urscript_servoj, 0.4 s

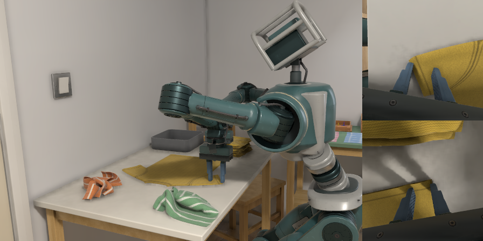R joints 94 34 -99 122 -90 83 -2, 347 -88 795, 0 0 -100, -100 0 0, 29. L joints 114 42 -119 142 -89 69 6, 271 143 795, 0 0 -100, 100 1 0, 36. Torso joints 250. Base. Camera -171 1264 1237, 45 -87 -19, -89 -45 -4
servoj([1.6469, 0.5872, -1.7271, 2.1308, -1.5756, 1.4428, -0.0349]) # right
rq_move(188) # right
servoj([1.9817, 0.7281, -2.0804, 2.4697, -1.5483, 1.1988, 0.0968]) # left
rq_move(173) # left
set_torso([0.250])
set_base([0.000, 0.000, 0.0000])

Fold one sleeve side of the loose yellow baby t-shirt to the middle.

servoj([1.6392, 0.5853, -1.7330, 2.1275, -1.5854, 1.4380, -0.0350]) # right
servoj([1.9715, 0.7252, -2.0871, 2.4670, -1.5628, 1.1945, 0.0999]) # left
